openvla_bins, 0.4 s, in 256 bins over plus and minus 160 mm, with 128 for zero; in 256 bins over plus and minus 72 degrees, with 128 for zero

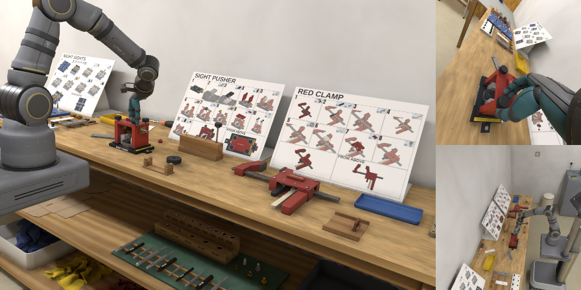R -286 -88 1293, -7 96 29, -44 -29 85, 32, tips 12 17 105, 20 61 105, 6 62 105. Base. Camera 422, 7 -96 -28

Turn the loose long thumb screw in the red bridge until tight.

128 127 128 130 102 120 108 128 128 128 128 128 128 128 128 128 128 128 128
